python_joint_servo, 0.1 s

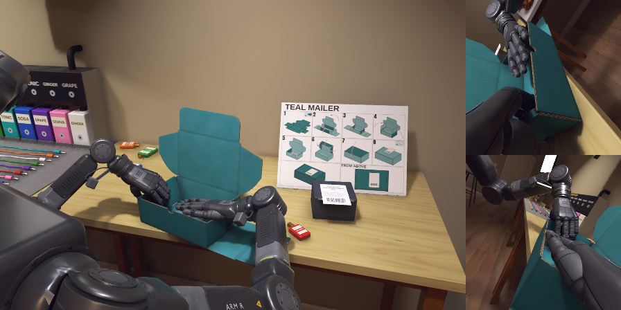R joints 58 16 -46 64 105 -77 -59, 504 16 15, -23 44 -87, 2 90 44, 25, tips 51 105 74, 27 141 100, 5 150 106, -17 145 97, -40 123 85. L joints 38 33 -14 101 64 -87 -54, 520 216 32, 31 5 -95, -25 97 -3, 30, tips 16 -31 123, 21 -74 125, 3 -77 125, -13 -78 122, -28 -76 109. Torso joints 261. Base. Camera -129 -514 608, 76 51 -40, 55 -84 -2
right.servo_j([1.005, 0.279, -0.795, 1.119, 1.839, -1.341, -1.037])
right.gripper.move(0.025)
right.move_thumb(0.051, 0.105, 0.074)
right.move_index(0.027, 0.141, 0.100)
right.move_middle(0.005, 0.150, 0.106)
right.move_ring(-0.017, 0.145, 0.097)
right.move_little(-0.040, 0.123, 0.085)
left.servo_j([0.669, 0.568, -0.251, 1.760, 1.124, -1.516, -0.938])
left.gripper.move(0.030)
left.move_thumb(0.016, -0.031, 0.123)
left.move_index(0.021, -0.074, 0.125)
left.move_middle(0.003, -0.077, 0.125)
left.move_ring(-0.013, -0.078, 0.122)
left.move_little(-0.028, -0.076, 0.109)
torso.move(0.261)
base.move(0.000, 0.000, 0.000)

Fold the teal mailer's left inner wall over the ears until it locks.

right.servo_j([0.990, 0.272, -0.789, 1.096, 1.850, -1.344, -1.066])
right.gripper.move(0.026)
right.move_index(0.027, 0.143, 0.097)
right.move_middle(0.005, 0.153, 0.102)
left.servo_j([0.677, 0.570, -0.259, 1.727, 1.131, -1.540, -0.939])
left.gripper.move(0.018)
left.move_thumb(0.016, -0.036, 0.121)
left.move_index(0.021, -0.068, 0.124)
left.move_middle(0.004, -0.071, 0.124)
left.move_ring(-0.012, -0.076, 0.122)
left.move_little(-0.028, -0.074, 0.109)
base.move(0.000, 0.000, 0.001)
